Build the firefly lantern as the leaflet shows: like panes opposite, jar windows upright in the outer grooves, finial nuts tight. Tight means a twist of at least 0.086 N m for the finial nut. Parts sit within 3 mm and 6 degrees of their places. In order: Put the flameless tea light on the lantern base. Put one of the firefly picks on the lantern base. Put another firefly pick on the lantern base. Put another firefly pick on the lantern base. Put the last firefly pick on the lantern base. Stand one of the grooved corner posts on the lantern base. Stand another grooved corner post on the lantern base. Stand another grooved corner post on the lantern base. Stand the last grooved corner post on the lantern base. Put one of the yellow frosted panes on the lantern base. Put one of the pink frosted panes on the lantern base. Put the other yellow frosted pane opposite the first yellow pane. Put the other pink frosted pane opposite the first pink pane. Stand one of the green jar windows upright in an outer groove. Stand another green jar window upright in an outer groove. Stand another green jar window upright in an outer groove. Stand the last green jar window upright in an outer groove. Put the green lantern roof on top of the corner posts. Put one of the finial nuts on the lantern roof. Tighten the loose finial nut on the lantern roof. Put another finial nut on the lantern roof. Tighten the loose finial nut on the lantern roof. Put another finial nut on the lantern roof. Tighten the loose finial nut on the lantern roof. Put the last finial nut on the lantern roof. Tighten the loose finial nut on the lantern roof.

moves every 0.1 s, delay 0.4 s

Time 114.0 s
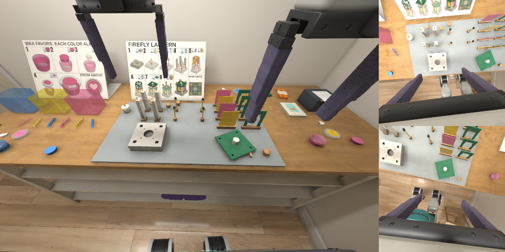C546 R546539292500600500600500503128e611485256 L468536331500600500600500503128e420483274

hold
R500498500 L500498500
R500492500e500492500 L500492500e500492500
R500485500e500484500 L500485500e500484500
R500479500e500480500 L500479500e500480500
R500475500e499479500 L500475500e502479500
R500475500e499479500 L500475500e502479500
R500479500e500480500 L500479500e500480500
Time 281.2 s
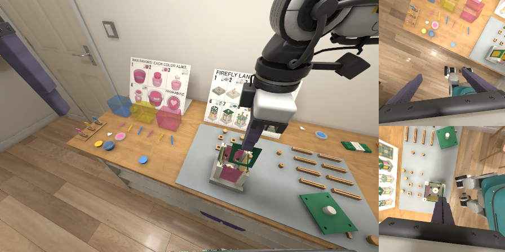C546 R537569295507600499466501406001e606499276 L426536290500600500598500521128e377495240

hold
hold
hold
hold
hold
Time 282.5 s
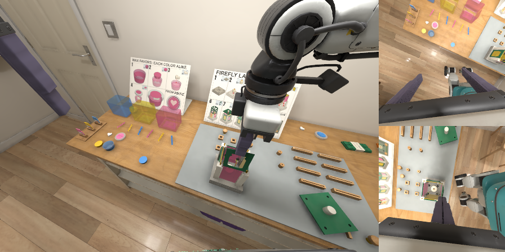C546 R535573295506600498465500406001e604501279 L426536290500600500598500521128e377495240

R499501501
R499502500
R499504500
R500505500
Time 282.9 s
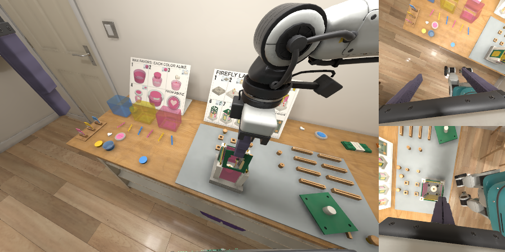C546 R535575295506600498465500406001e604501279 L426536290500600500598500521128e377495240

R502504499501500502500
R503503499
hold
hold
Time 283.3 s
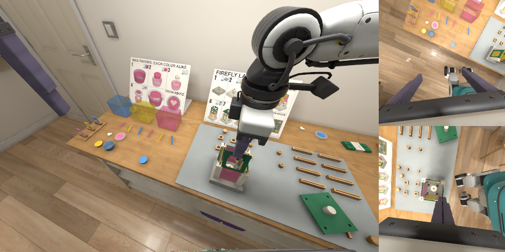C546 R534576295506600498465500406001e603501280 L426536290500600500598500521128e377495240

R502510499501500503500
R504520498501499505500e514510494
R504525499501499503500
R501527500501500501500
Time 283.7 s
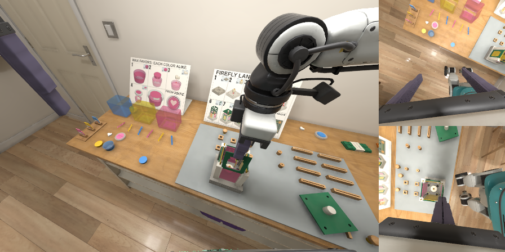C546 R535577295504600499465500406001e605503279 L426536290500600500598500521128e377495240

R499529500
R500527500
R500521500
R500515500
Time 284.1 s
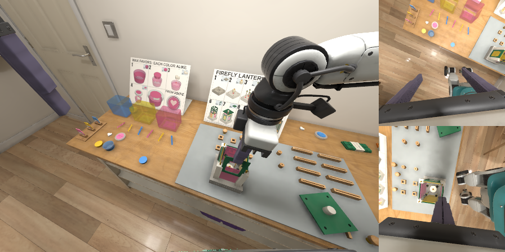C546 R536585295499600500466500406001e609506278 L426536290500600500598500521128e377495240

R500508500
hold
hold
R500500500500500500540
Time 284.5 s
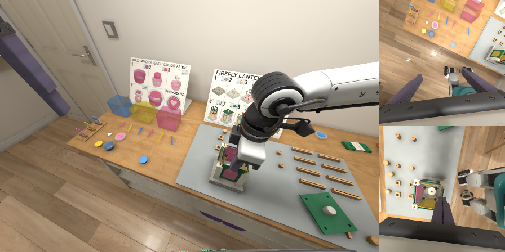C546 R536596295499600500465500406001e608511281 L426536290500600500598500521128e377495240

R500500500500500500540
R500500500500500500540
R500500500500500500540
R500500500500500500520
hold
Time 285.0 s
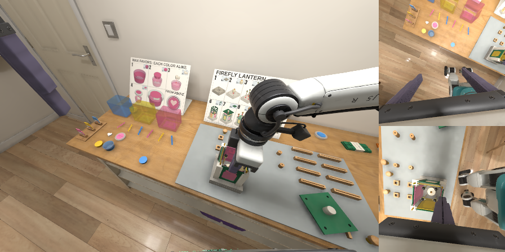C546 R536598295499600500465500406001e608513281 L426536290500600500598500521128e377495240

R501498500
R510491497
R522486494500499500500
R539492489500496500500e535505465
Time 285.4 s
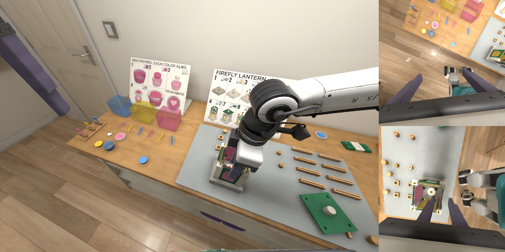C546 R536599295499600500466500406041e608513281 L426536290500600500598500521128e377495240

R552503485500493500500e544516452
R557511484500492499500
R558514484499491499500
R557516484499489499500
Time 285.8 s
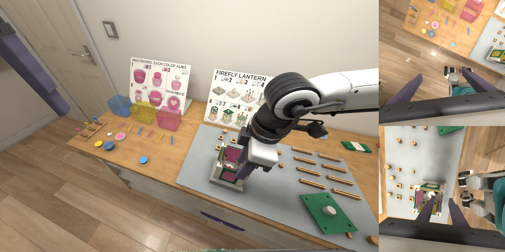C546 R543595293499600501467500406044e614512277 L426536290500600500598500521128e377495240

R558516483499488498500
R558516483499489498500
R558517484499489498500
R558517484500490498500e494535438
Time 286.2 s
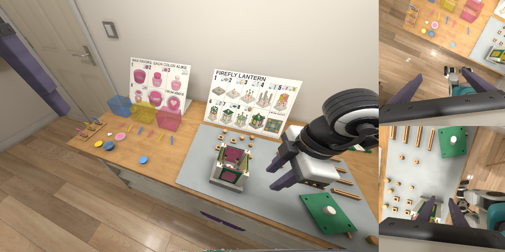C546 R568599286498600500480500402044e632524252 L426536290500600500598500521128e377495240

R558517484500491498500e489530444
R553518485499492498500e488521457
R547520486499494498500
R534519491
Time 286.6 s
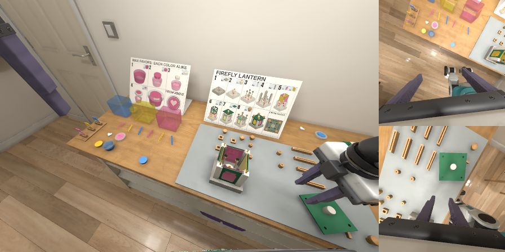C546 R593607278499600500497500400044e638541221 L426536290500600500598500521128e377495240

R521517494
R510510498
R503503500
hold
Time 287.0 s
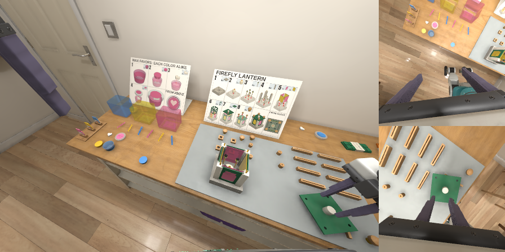C546 R614615272500600500507500400044e633551200 L426536290500600500598500521128e377495240

hold
hold
R502510499
R503520499501500500500e498503497
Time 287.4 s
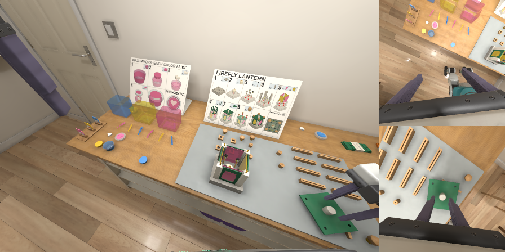C546 R618618271501600500507500400044e632551197 L426536290500600500598500521128e377495240

R502521500e498504497
R501516500
R501509500
hold
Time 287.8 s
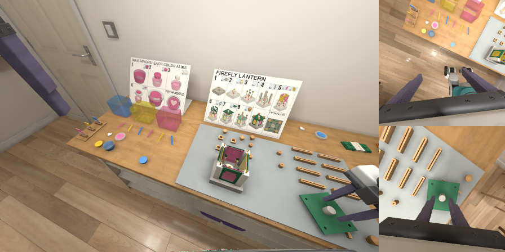C546 R619621271501600500507499400044e632551197 L426536290500600500598500521128e377495240

hold
hold
R500500500500500500471
hold
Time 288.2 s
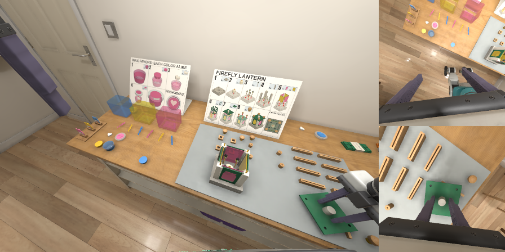C546 R619627271501600500507500400044e631552197 L426536290500600500598500521128e377495240

hold
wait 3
R499493501
R497480502500500500491
R489470505e503499506
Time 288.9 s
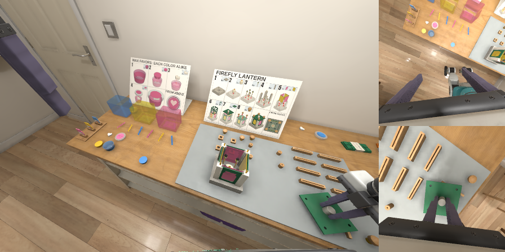C546 R619627271501600500507500400023e631552197 L426536290500600500598500521128e377495240

R477464510500501500500e507497516
R466464515500503500500e511491529
R459469518499506500500e514486540
R456474519499507501500
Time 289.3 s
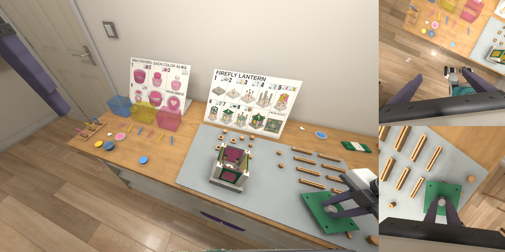C546 R618623271501600501507500400022e631551197 L426536290500600500598500521128e377495240

R454477520500508501500
R453478521500509501500
R452479521500509501500
R452479521501510502500
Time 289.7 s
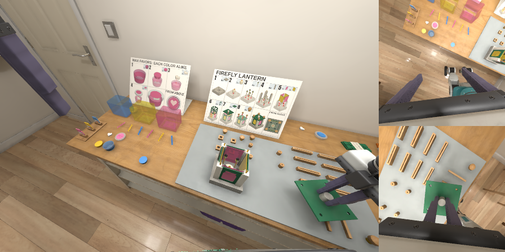C546 R605608277502600500502500400022e636548209 L426536290500600500598500521128e377495240

R452478521501510502500e484461553
R452478522500510502500e478461552
R453479522500510501500e472467550
R452481522500509501500e469470545
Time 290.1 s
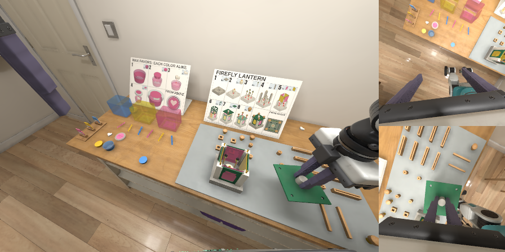C546 R584598286502600500489500401022e638533235 L426536290500600500598500521128e377495240

R451483523501508502500e464472541
R454492521501506502500
R461505517501503501500
R473515513501502501500
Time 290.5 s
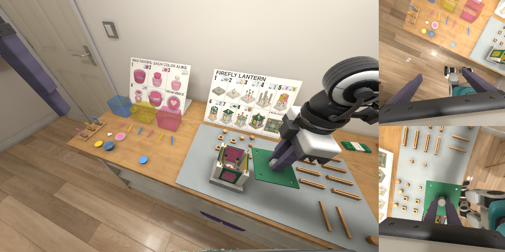C546 R563588295501600499474500403022e628517259 L426536290500600500598500521128e377495240

R487519507
R497515502
R500507501
hold
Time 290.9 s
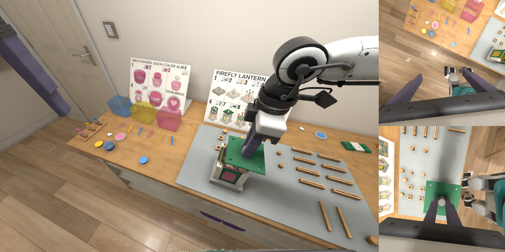C546 R544586304501600500466500406022e612508276 L426537290500600500598500521128e377495240

hold
hold
hold
hold
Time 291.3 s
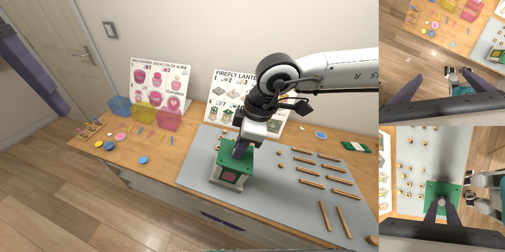C546 R540592306500600500465500406022e609510280 L426537290500600500598500521128e377495240

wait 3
R501501500
R501503500
R501505499499499499500
R500505499
R500505500500500500500
R500505500
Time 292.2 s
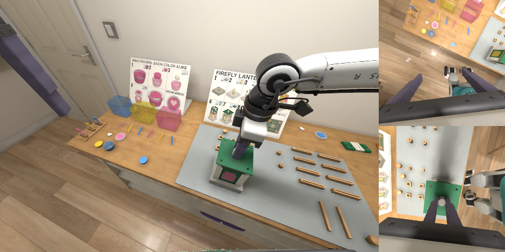C546 R541592306500600500465500406022e610510279 L426537290500600500598500521128e377495240

R500505500
R500505500
R500505500
R500503500
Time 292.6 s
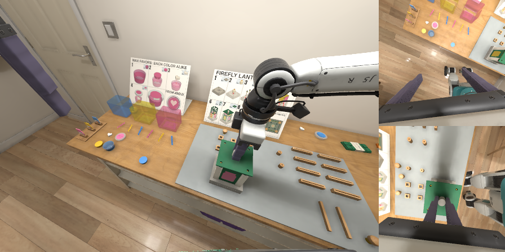C546 R541594305501600500465500406022e609511280 L426537290500600500598500521128e377495240

hold
hold
R500500500500500500520
hold
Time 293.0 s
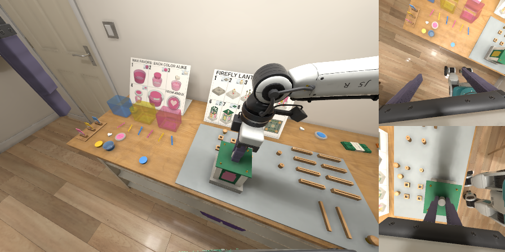C546 R541596306501600500465500406022e609512281 L426537290500600500598500521128e377495240

hold
hold
hold
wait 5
R500496500
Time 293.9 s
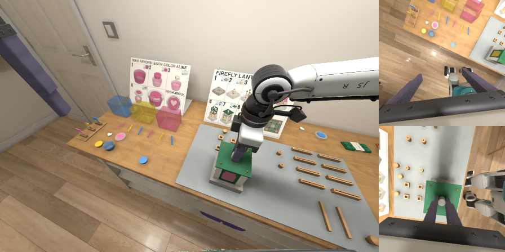C546 R541597306501600500465500406024e609512281 L426537290500600500598500521128e377495240

R500482500e500490495
R504474506
R514482523
R524497540
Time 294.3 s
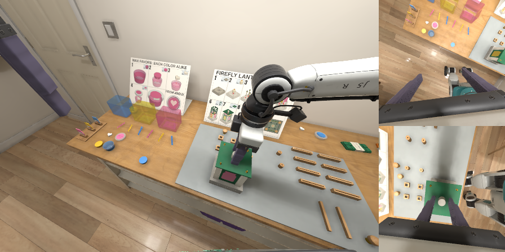C546 R541596305501600500465500406042e609512281 L426537290500600500598500521128e377495240

R528513546
R528523546
R528527546501500500500e497514508
R528529546e494514510
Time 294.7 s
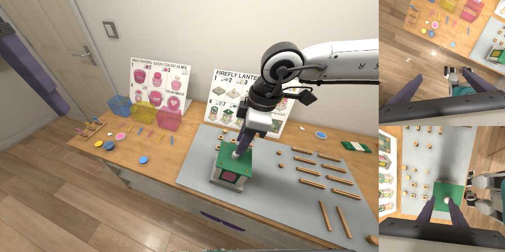C546 R545588313500600500465500406042e610509279 L426536290500600500598500521128e377495240

R527532545e491518513
R525535541501500500500e489520514
R521537535
R516536527
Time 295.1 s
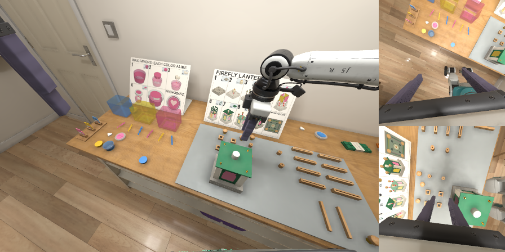C546 R558598333500600499465499406042e610516281 L426536290500600500598500521128e377495240

R509531516
R503523507
R500511503
R500503501
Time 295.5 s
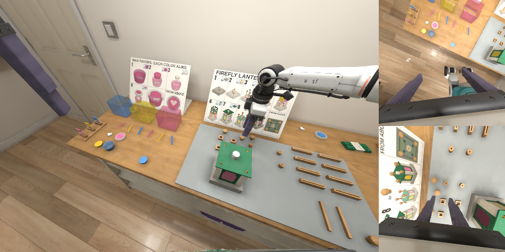C546 R568613349500600499465499406042e606525287 L426536290500600500598500521128e377495240

hold
hold
hold
R500509500
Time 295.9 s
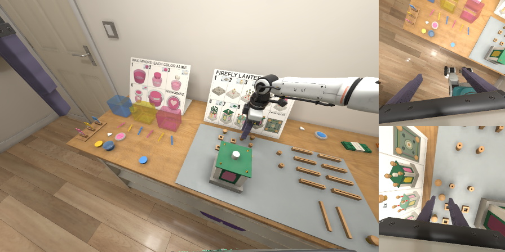C546 R570621353500600500465500406042e603530290 L426536290500600500598500521128e377495240

R501518499
R501520499
R500516500
R499509500
R500503500
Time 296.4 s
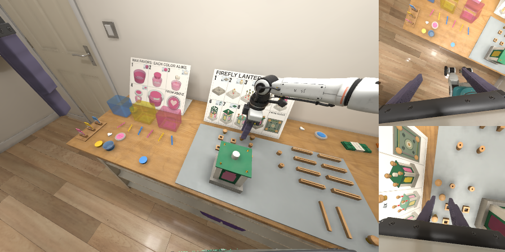C546 R570623353500600500465500406042e603531290 L426536290500600500598500521128e377495240

hold
hold
R500500500500500500474
hold
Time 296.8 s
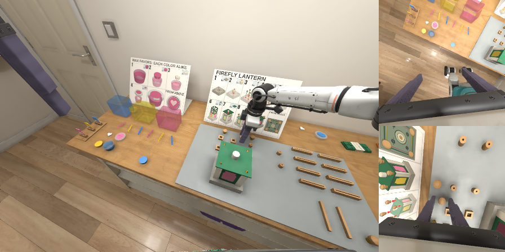C546 R570630352500600500465500406042e602534290 L426536290500600500598500521128e377495240

hold
hold
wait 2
R499493499
R498480498500500500490
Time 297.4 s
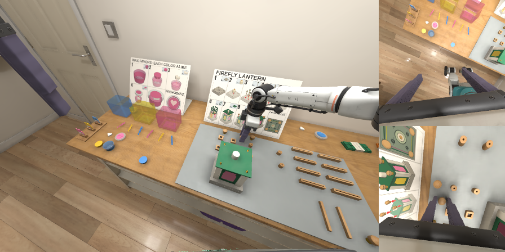C546 R570630352500600500465500406024e602534290 L426536290500600500598500521128e377495240

R492468492500496500500
R482462483500489500500
R475460477500479500500e506476493
R472462473499470500500e503477494
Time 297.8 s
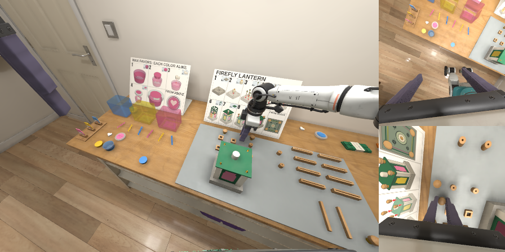C546 R570627352500600500465500406024e602534290 L426536290500600500598500521128e377495240

R470465471498464500500e501481495
R470467471499461500500
R469468472499459500500
R469469471499459499500
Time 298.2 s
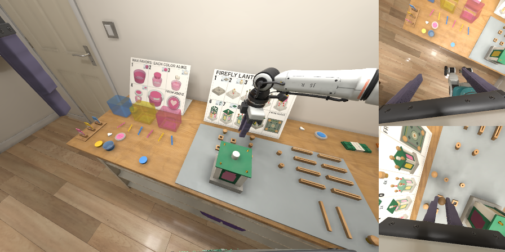C546 R561610345500600502488502401024e606525287 L426536290500600500598500521128e377495240

R469472471499464499500
R471477473499472500500
R477488479499482501500e491491503
R486502487499492501500
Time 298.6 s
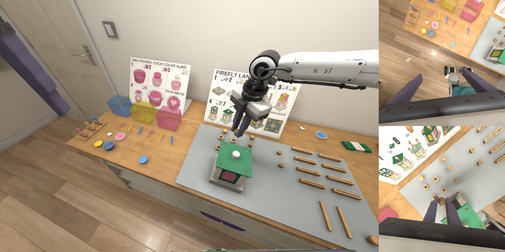C546 R548595332500600501547501412024e606517285 L426536290500600500598500521128e377495240

R494508494
R498506498500500500500
hold
hold
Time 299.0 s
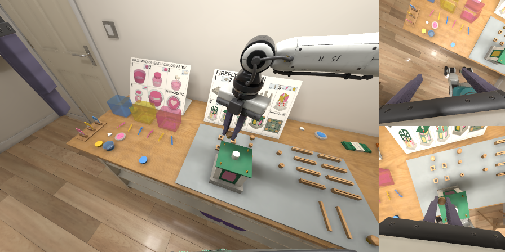C546 R536588321500600501576500435024e603512286 L426536290500600500598500521128e377495240

hold
hold
hold
hold
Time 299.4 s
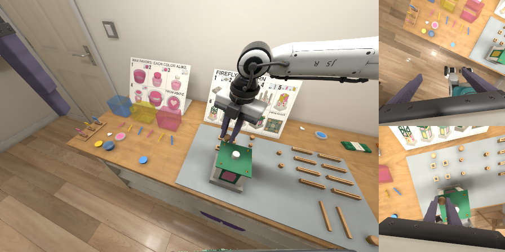C546 R535590320500600500576500435024e602513287 L426536290500600500598500521128e377495240

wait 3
R499502499
R498504497
R497505496
R497504497
R499505498
R500505499
R500505500
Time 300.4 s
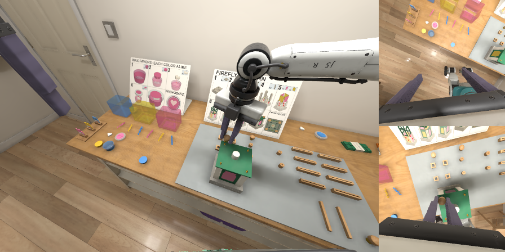C546 R535591320500600501576500435024e602513287 L426536290500600500598500521128e377495240

R500505501
hold
R500501500
hold
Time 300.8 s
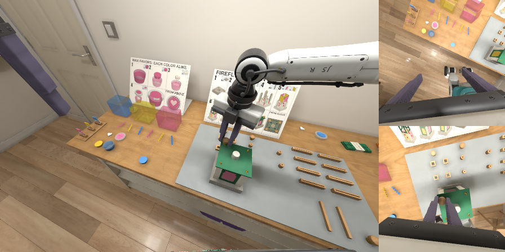C546 R534593319500600500576500435024e601514287 L426536290500600500598500521128e377495240

hold
R500501500500513500500
R500501500500528500500
R500501500500540500500e498494499
R500501500500548500500
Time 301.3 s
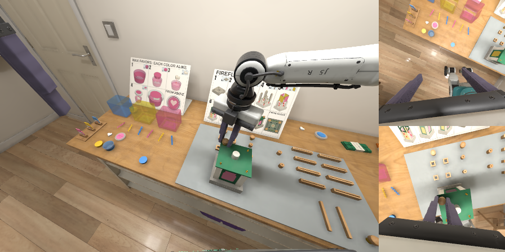C546 R534594319500600500576500435024e601515287 L426536290500600500598500521128e377495240

R500501500500552500500
R500501500500552500500e498493499
R500501500500552500500
R500501500500553500500
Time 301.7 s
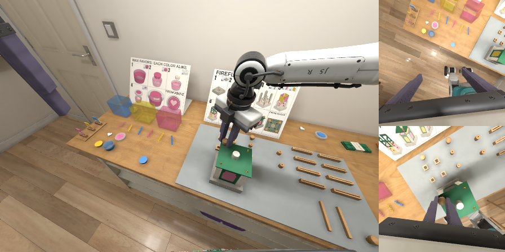C546 R534594319500600500547500411024e601513287 L426536290500600500598500521128e377495240

R500501500500553500500e497493499
R500501500500552500500
R500501500501552500500
R500501500501553500500e496490498
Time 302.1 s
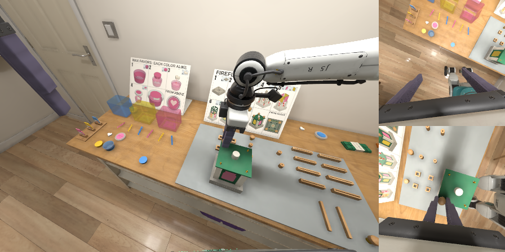C546 R534594319500600500469500405024e600510287 L426536290500600500598500521128e377495240

R501501501500553500500
R501501501500552500500
R500501500500552500500e494488497
R500501500501553500500
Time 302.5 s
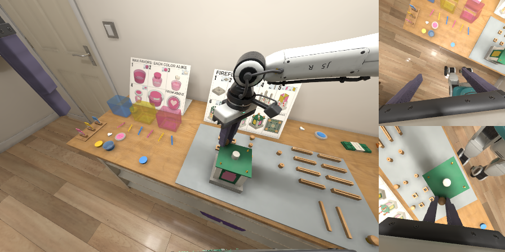C546 R534595319500600500410500457024e599508286 L426536290500600500598500521128e377495240

R500501500501553500500
R500501500500551500500
R500501500500548500500
R500501500500542500500
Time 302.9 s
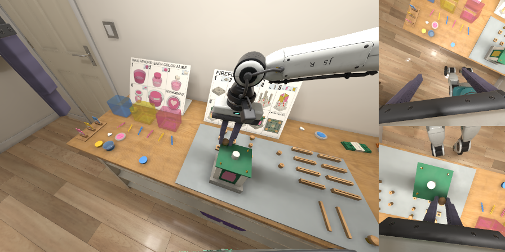C546 R534595319500600500407500536024e597503285 L426537290500600500598500521128e377495240

R500501500500530500500
R500501500500519500500
R500501500500510500500
hold
